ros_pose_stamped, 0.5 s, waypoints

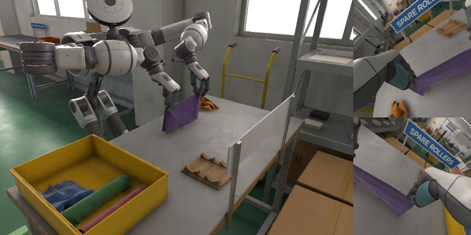R 670 -107 1000, -1 0 -100, 100 0 -1, 0, tips 21 47 154, 30 64 155, 5 64 155. L 669 130 1001, -1 0 -100, -100 -1 1, 0, tips 19 -48 154, 29 -64 155, 6 -63 155. Base. Camera 1385 -961 1465, -56 71 -42, 78 62 1
right_pose: {position: {x: 0.6704, y: -0.1069, z: 1.0004}, orientation: {x: -0.709, y: -0.705, z: 0.004, w: 0.002}}
right_gripper: {position: 0.0000}
right_thumb: {thumb_x: 0.0212, thumb_y: 0.0470, thumb_z: 0.1543}
right_index: {index_x: 0.0299, index_y: 0.0643, index_z: 0.1554}
right_middle: {middle_x: 0.0051, middle_y: 0.0636, middle_z: 0.1550}
left_pose: {position: {x: 0.6694, y: 0.1296, z: 1.0008}, orientation: {x: 0.710, y: -0.704, z: -0.003, w: 0.001}}
left_gripper: {position: 0.0000}
left_thumb: {thumb_x: 0.0194, thumb_y: -0.0483, thumb_z: 0.1537}
left_index: {index_x: 0.0292, index_y: -0.0643, index_z: 0.1551}
left_middle: {middle_x: 0.0061, middle_y: -0.0630, middle_z: 0.1546}
base: {forward: 0.0000, left: 0.0000, turn_left: 0.000}

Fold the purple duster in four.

right_pose: {position: {x: 0.6646, y: -0.1099, z: 1.0175}, orientation: {x: -0.709, y: -0.706, z: 0.005, w: 0.003}}
right_gripper: {position: 0.0002}
right_thumb: {thumb_x: 0.0244, thumb_y: 0.0800, thumb_z: 0.1413}
right_index: {index_x: 0.0285, index_y: 0.0419, index_z: 0.1455}
right_middle: {middle_x: 0.0067, middle_y: 0.0542, middle_z: 0.1502}
left_pose: {position: {x: 0.6624, y: 0.1256, z: 1.0172}, orientation: {x: 0.710, y: -0.704, z: -0.004, w: 0.002}}
left_gripper: {position: 0.0004}
left_thumb: {thumb_x: 0.0249, thumb_y: -0.0810, thumb_z: 0.1400}
left_index: {index_x: 0.0287, index_y: -0.0425, index_z: 0.1452}
left_middle: {middle_x: 0.0068, middle_y: -0.0526, middle_z: 0.1495}
base: {forward: 0.0001, left: -0.0001, turn_left: 0.000}
